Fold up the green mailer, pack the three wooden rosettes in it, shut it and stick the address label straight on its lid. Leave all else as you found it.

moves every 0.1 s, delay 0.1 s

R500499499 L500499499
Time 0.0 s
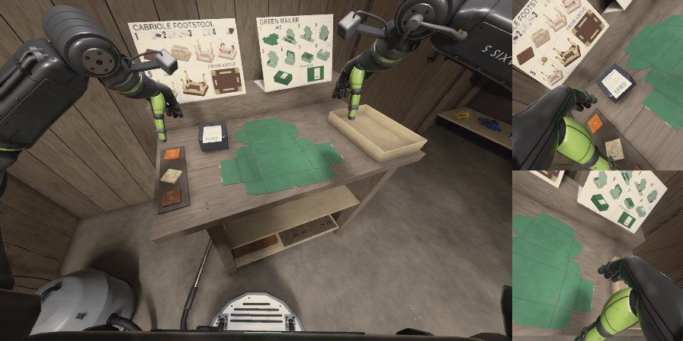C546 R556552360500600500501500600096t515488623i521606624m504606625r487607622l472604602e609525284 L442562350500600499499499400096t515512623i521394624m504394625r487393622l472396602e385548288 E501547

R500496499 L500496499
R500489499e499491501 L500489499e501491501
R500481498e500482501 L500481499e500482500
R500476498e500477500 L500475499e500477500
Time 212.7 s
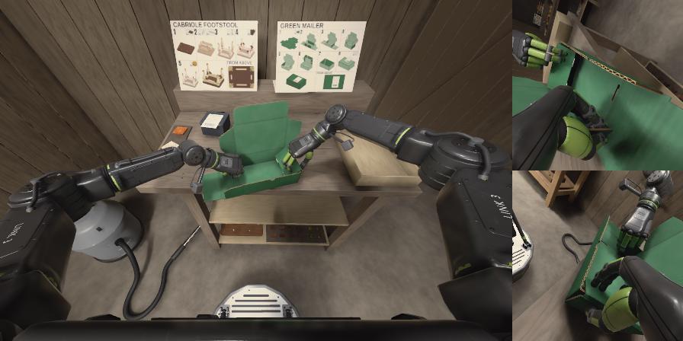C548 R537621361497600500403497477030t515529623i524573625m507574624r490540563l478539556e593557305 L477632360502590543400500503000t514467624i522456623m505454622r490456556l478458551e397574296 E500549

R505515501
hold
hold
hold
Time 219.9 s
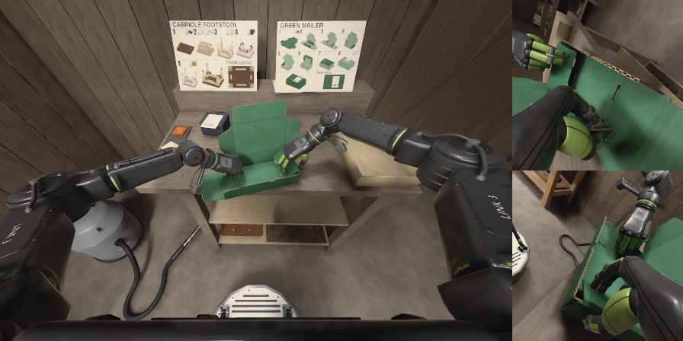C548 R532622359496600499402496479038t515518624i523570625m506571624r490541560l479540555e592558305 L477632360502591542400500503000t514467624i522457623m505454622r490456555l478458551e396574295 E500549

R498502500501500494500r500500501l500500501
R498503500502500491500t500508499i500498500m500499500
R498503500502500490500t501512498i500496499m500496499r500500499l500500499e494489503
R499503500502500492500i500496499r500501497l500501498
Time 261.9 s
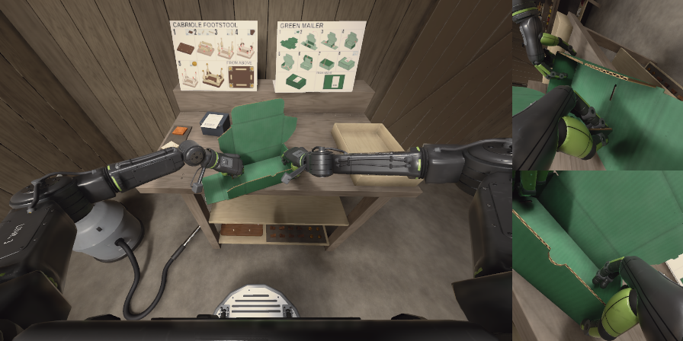C548 R534627365510596525455482587056t514510624i524580625m507582625r490541562l479539558e602553299 L478632360502591542400501503000t514468624i522457623m505456622r489456556l478458551e397575295 E500549

R498498499t501502500r499499505
R498496499t501502500
R498494499r499500504
Rt501502500
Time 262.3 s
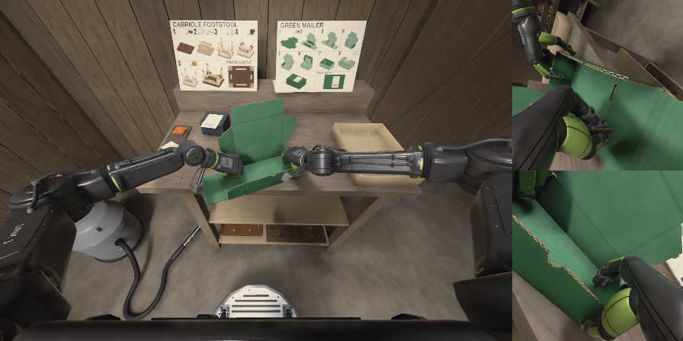C548 R533625364510597524455482588056t515511624i524582625m507582625r490540567l479539560e602552299 L478632360502591542400501503000t514468624i522457623m505456622r489456556l478458551e397575295 E500549

Rm499500500r500500501
Rr501500499
Rt500503500
Rm499500500r500500498
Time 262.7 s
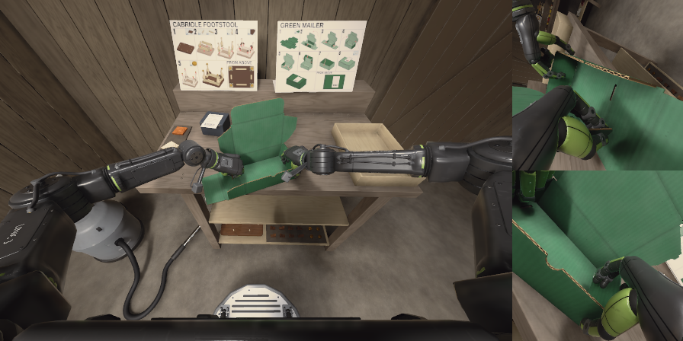C548 R533625364509597524455483587056t515511624i524582625m507582625r490540568l479539560e602552298 L478632360502591542400501503000t514468624i522457623m505456622r489456556l478458551e397575295 E500549

R500498500500500499500
R499498500498500495500e491489506 Le501504499
R498497501496500490500m499500500
R497497501495500487500
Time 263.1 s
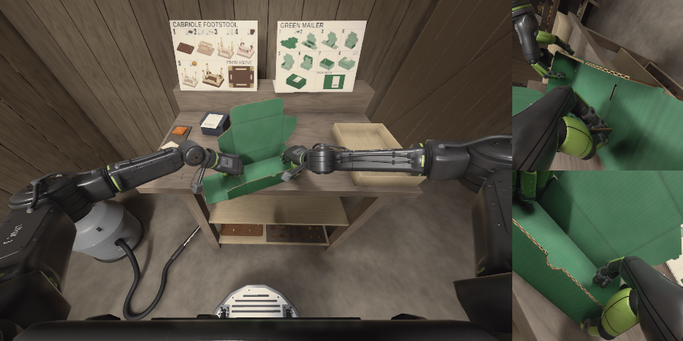C548 R533625364514596522454487588055t515512624i524582625m507582625r490540566l479539560e599548301 L477632360502591542400501503000t514468624i522457623m505456622r489456556l478458551e397575295 E500549

R497498500495500488500
R499500500497500493500m499499500
R502502501499500497500
R504504501
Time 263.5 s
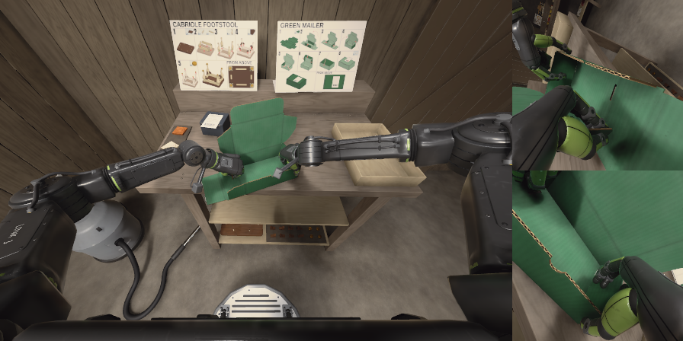C548 R533624364527595517452498588055t516512624i524582625m506582625r490540566l479539560e594545304 L478632360502591542400501503000t514468624i522457623m505456622r489456556l478458551e397575295 E500549

R504504501t499502500
R504503501
R503501501
R503500501
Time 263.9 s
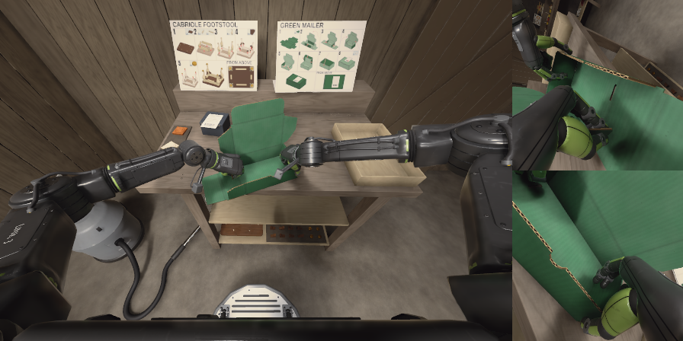C548 R534625364528595517452498588055t515512624i524582625m506582625r490540566l479539560e594545304 L478632360502591542400501503000t514468624i522457623m505456622r489456556l478458551e397575295 E500549

R504500501
R505499501t499501500
R505498501m499498500
R504497502m498498500
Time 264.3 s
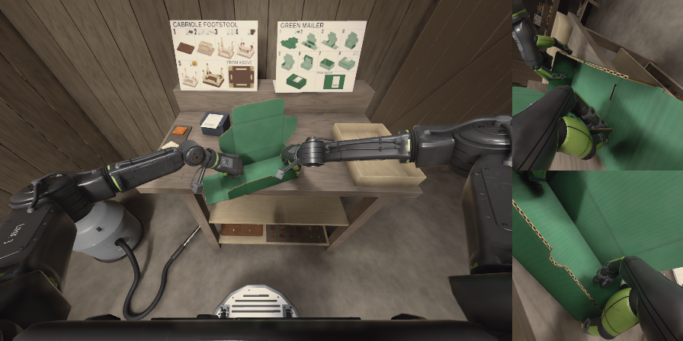C548 R535625364527595517452498587055t515513624i524582625m507583625r490540566l479539560e595545303 L478632360502591542400501503000t514468624i522457623m505456622r489456556l478458551e397575295 E500549

R504496502500501500500
Rm497497500
Rt499500500
hold
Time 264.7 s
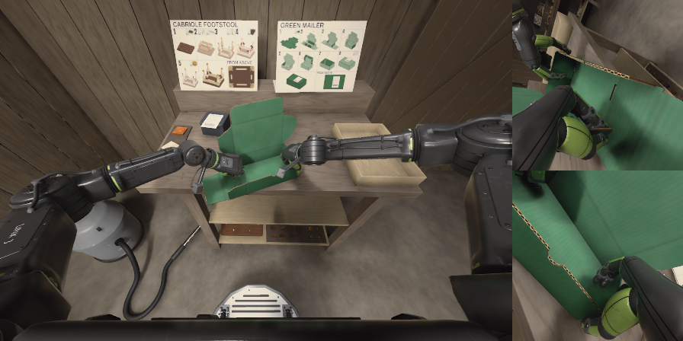C548 R535624364527595517451499587055t514513624i524582625m507583626r490540566l479539560e595545303 L478632360502591542400501503000t514468624i522457623m505456622r489456556l478458551e397575295 E500549

hold
R505501502t500499500m497496500
R505503502t501499500
R505504501m496496499
R504504501
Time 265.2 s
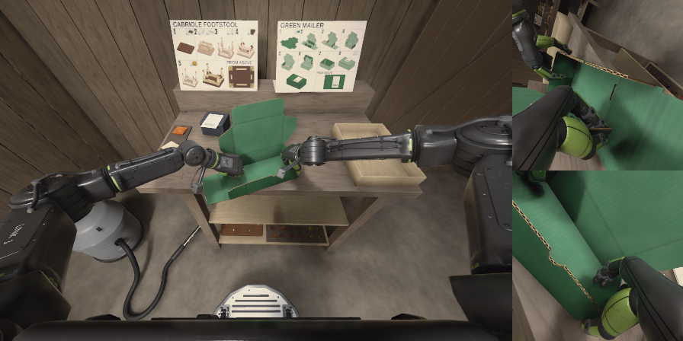C548 R535625365527595517451498587056t515512624i524582625m507583625r490540566l479539560e595545303 L478632360502591542400501503000t514468624i522457623m505456622r489456556l478458551e397575295 E500549

R505505501
R505506501
R505507501
R505508500m498497501
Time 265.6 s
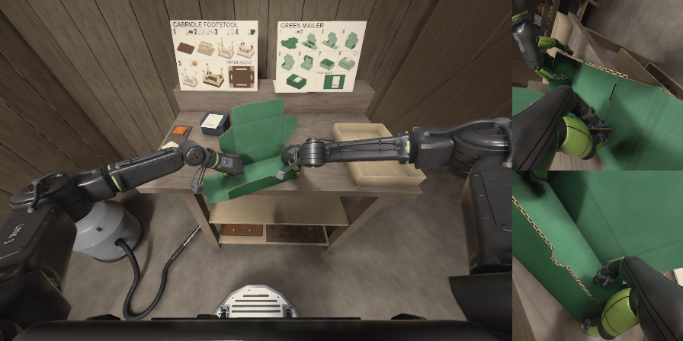C548 R535626365527595518451497587056t515511624i524582625m506581624r490540566l479539560e595546304 L478632360502591542400501503000t514468624i522457623m505456622r489456556l478458551e397575295 E500549

R506509500t500501500r500501500
R506510500
hold
Rt500502500m499499501
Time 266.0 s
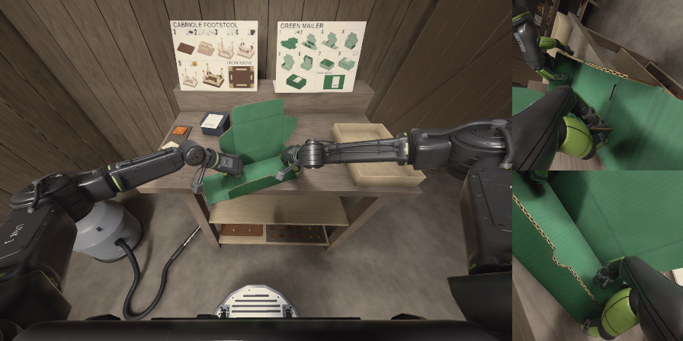C548 R534627365527594519451496587056t515511624i524582625m506581625r490540566l479539560e595547304 L478632360502591542400501503000t514468624i522457623m505456622r489456556l478458551e397575296 E500549

hold
hold
L497509498
Rm499500501 L498506498
L498503499
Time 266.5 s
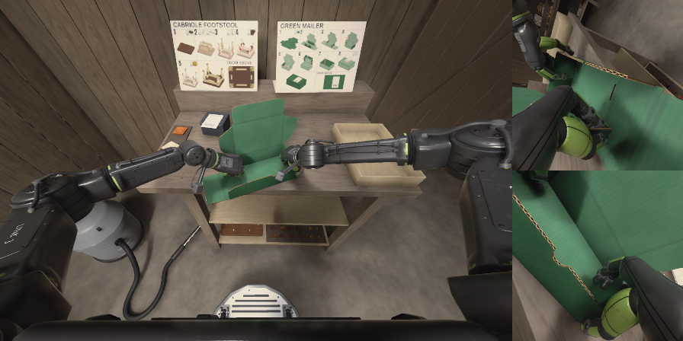C548 R534627365527594519451496587055t515511624i524582625m506580625r490540566l479539560e595547304 L478632360502591542400501503000t514467624i522456623m505455622r489456556l478458551e397575296 E500549

R506509500t500503500 L499501499t505466485i495513493m499510493
Rm499501500r500501501 L499500499t502488497i498505498m500504498
L500499499t500501500i500499500m500499500
Rm499501500 Lt500503500i500497501m500497500
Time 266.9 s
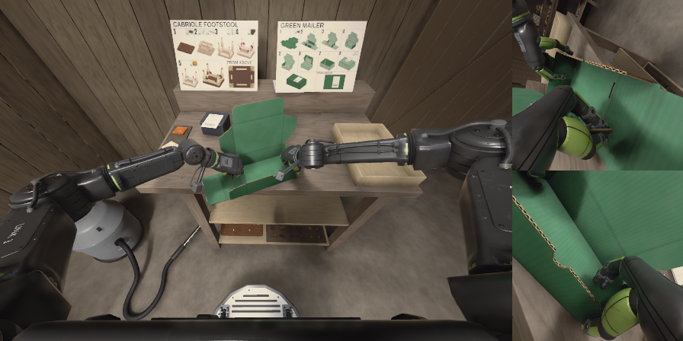C548 R535627365527594519451496587055t514511624i524582625m506581626r490540566l479539560e595547304 L477632359501591541400500503000t513469625i522456623m506455622r489456556l478458551e397574295 E500549

Rm499501500r500500501 L501498500t501504499i501494501m500495500
Lt502505499i502481502m500486502r500501502l501502502
Li502478501r501502506l500501503
Lt501499500i502484500m500490502r501504505l500501504
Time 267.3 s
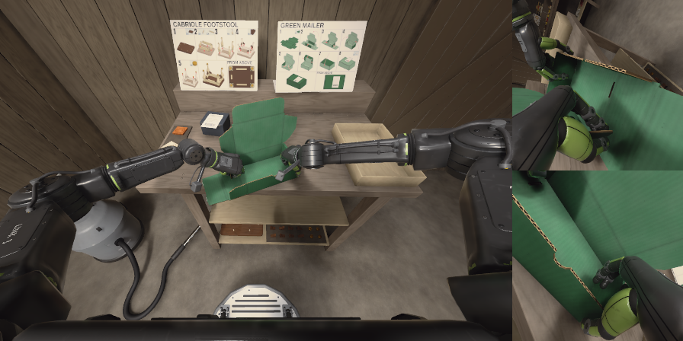C548 R535627365528594519452497587055t515512624i524582625m506581626r490540566l479539560e595547304 L477631359501591541400500503013t514474624i523448625m506445623r489457557l478459552e397574295 E500549

Rt501502500r499500500 Lt500494501i500492500r500502506
Li500500501r500500505l501502504
Lr500500506
Li500502500r500500507l501501503
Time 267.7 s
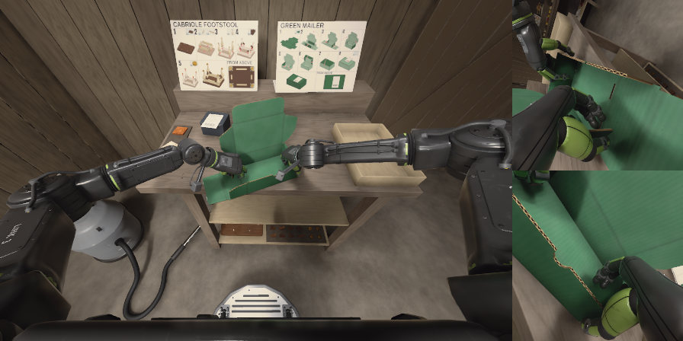C548 R535627366528594519452497588055t515512624i524582625m506582626r490541567l479539560e595547304 L477631359502591541400500503018t515470625i524436625m506438625r490460562l478461557e397574295 E500549

hold
Rm499501499 Lr500500506
Rt501502499r500499499 Lr500499506l500500501
hold
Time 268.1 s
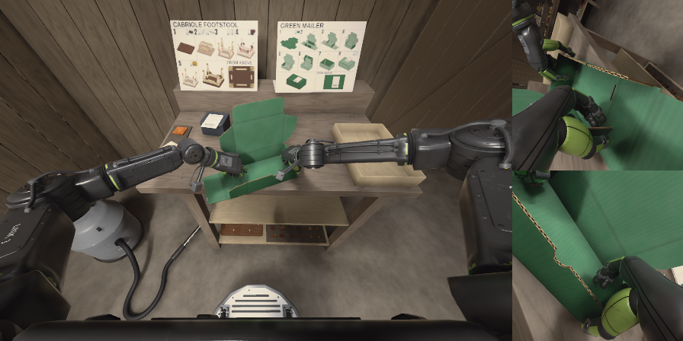C548 R535627366527594519452497588055t515512624i524582625m506582625r490541567l479539560e595547304 L478630359502591542400500504016t515469625i524438625m506438625r490460565l479461559e397574295 E500549

hold
Rm500500501 Lr499500505
Rt500501500
R503509498
R503510498t500501501
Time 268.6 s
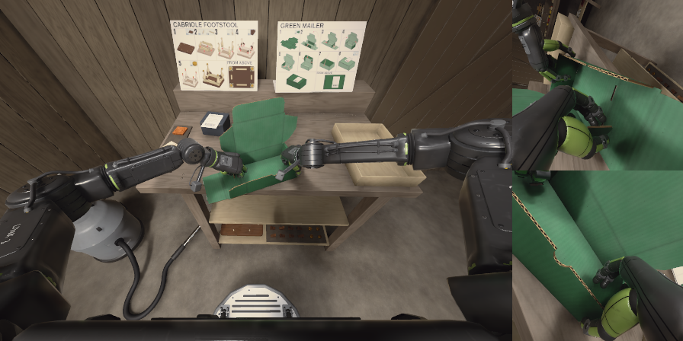C548 R535627366528594519452496588055t516512624i524582625m506582625r490540566l479539560e595547304 L478630360502591542400500504016t515469625i524438625m506438625r490460567l478461560e397574295 E500549

R503511498
R502513499 Lr500499503
Rt499502500r500500499
R502512498
R501511497 L500505501
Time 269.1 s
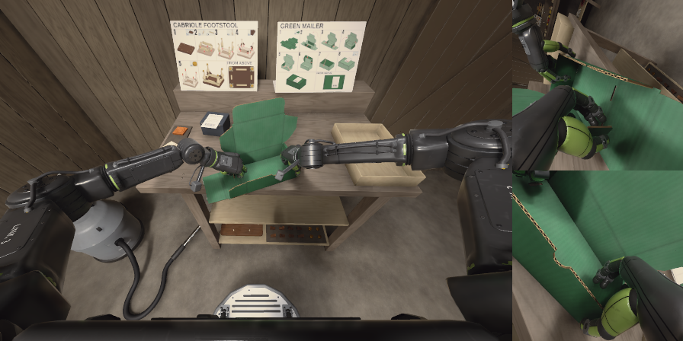C548 R535627366528594520452496588056t515511625i524582625m506582625r490540566l479539560e595548305 L477630360502591542400500503016t515469625i524438625m506438625r490460567l478461560e397574296 E500549

R501510497t500503500
R501508497t500503500
R501506497 Lr501500502
R500504498t500503500
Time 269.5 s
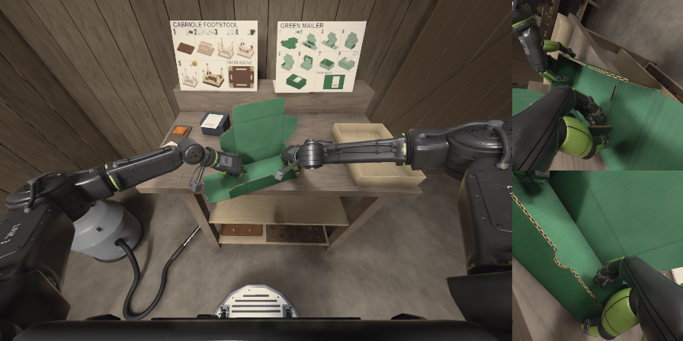C548 R535627366528594519452497588056t515511625i524582625m506582626r490540566l479539560e594547304 L478630359502591542400500504016t515469625i524438625m506438625r490460566l478461560e397574295 E500549

R500502498e498497501
R499499498e498496501
R499497498r499500500e498497501
R498496498m501499499e498496501 Lr499500503
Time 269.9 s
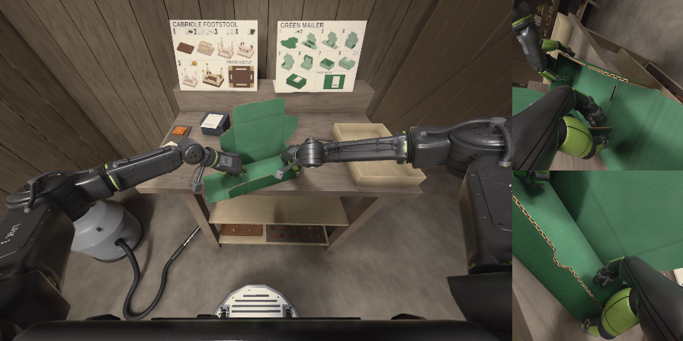C548 R535627365528595517452498588054t515513625i524582625m506583626r490540566l479539560e594546304 L477631359502591542400500503016t515469625i524438625m506438625r491460566l478461560e397574294 E500549

R497495498t500501500e498498501
R497495498t500499500r501500500e498499501
R497496498
R498496498m499500501
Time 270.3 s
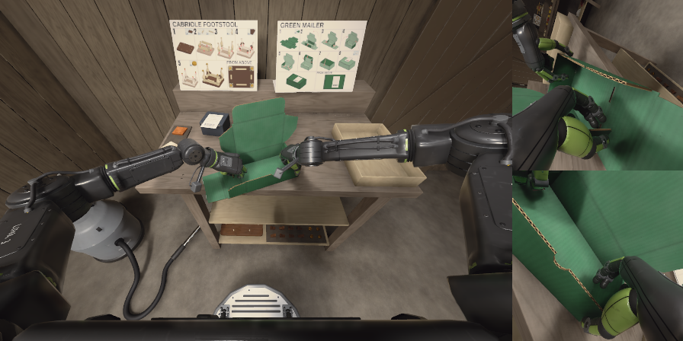C548 R534625364528595517452498588054t515513625i524582625m507581625r490540566l479539560e594545304 L477631359502591541400500503016t515469625i524438625m506438625r490460566l478461560e396574294 E500549

Rt500499500
R500499499
hold
Rt500499500m500501500
R502499499498497503500 L499501499
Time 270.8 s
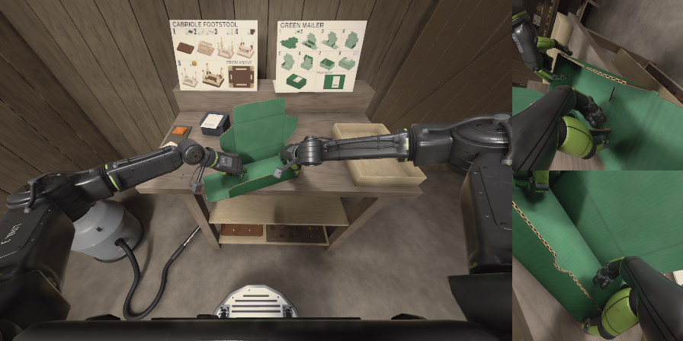C548 R533625364527595517452498588055t515512625i524582625m506582626r491540566l479539560e594545304 L477631359502591541400500503016t515469625i524438625m506438625r490460566l478461560e396574294 E500549

R504497498495493509500 L499499499
R506496498493491512500 L500497499
R506496497493491513500 L501495499
R506495497493491513500
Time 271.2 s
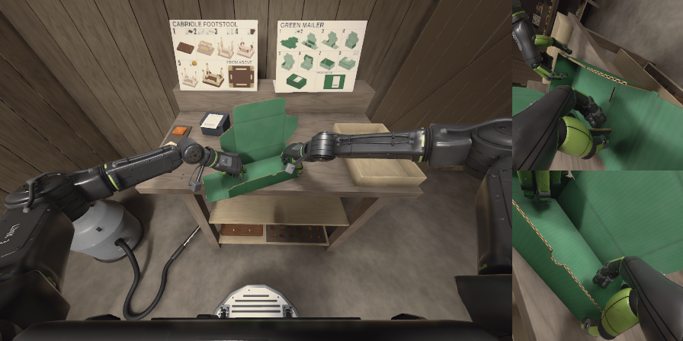C548 R535624363511599510442498582056t515512625i524582625m506582626r491540566l479539560e600544299 L477630359501591541400500503016t515469625i524438625m506438625r490460568l478461560e396573294 E500549

R505495498493491512500t500501500i500499500m500498500 Lr500500499
R505496499495489509500t500505499i500498500m500497499l500500499 Lr500500498
R504497499499487504500t500501500i500499500m500499500l500499500
R504499498500486501500
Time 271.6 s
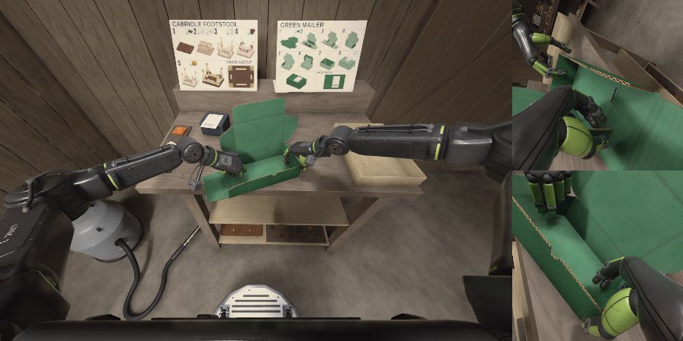C548 R536623363497600503430495571051t515514624i524580625m506580625r491540566l479539559e604543296 L477630359501591541400500503016t515469625i524438625m506438625r490460567l478461560e396573294 E500549

R504499498500485500500
R504499498500485499500
R504499498500485499500
R504499498500485500500
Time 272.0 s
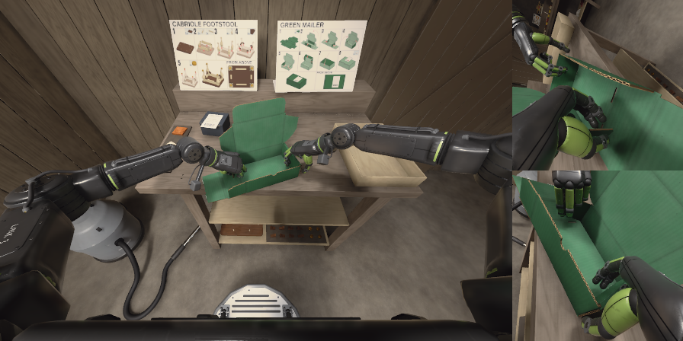C548 R538623362497600502416496554053t515513624i524581625m506581626r491540566l479539560e606550295 L477630359501591541400500503016t515469625i524438625m506438625r490460567l478461560e396573294 E500549

R503498498500485500500t500502500i500498500m500497500
R502498500500486500500t500505500i500495500m500495500
R500499502500487500500m500495500
R499500503500487500500t500504500i500495500m500496500
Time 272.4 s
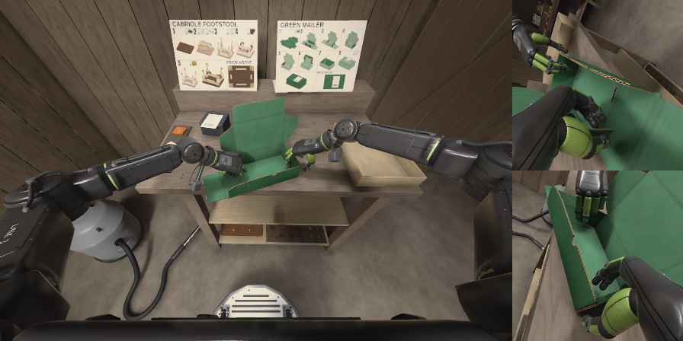C548 R539622363496600501406495535045t515516625i524577625m506577626r491540566l479539560e604555296 L477630359501591541400500503016t515469625i524438625m506438625r490460567l478461560e396573294 E500549

R499499504500487500500t501505499m500497499
R499499504500487499500t500501500i500499500m500498500
R499499504501487499500t500506499i500497500m500496499l500501499
R499499504501487500500t500500501i501500500m501500500l500501500
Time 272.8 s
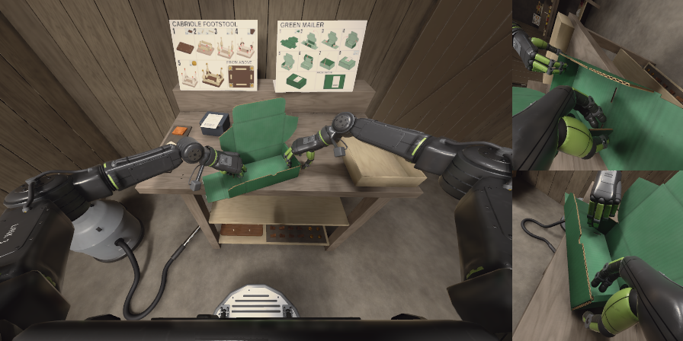C548 R539622365496600501401496515038t515520624i524573625m506573625r491540566l479539559e599558299 L477630359501591541400500503016t515469625i524438625m506438625r490460567l478461560e396573294 E500549

R499499504500487499500t500501500i500498500m500498500
R498499505500487499500t500509500i500490500m500490500
R497499506500488499500t500508498i499496499m500496499l501500500e476501514
R496500507500489498500t500501500i500499500m500499500e472499516
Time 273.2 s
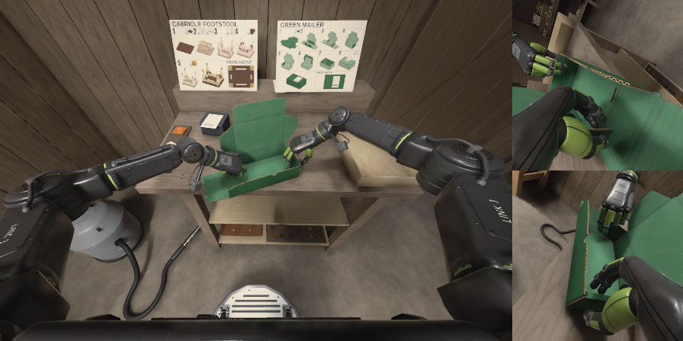C548 R538622367496600500400496495024t515528624i524566625m506566625r491540566l479540560e591560304 L477630359501591541400500503016t515469625i524438625m506438625r490460567l478461560e396573294 E500549

R495499508500489498500t500502500i500496500m500496500
R495499508500489498500t500501501i500497501m500497501
R496500508501489498500t500503500i500495500m500496500
R497500506501490498500t500502500
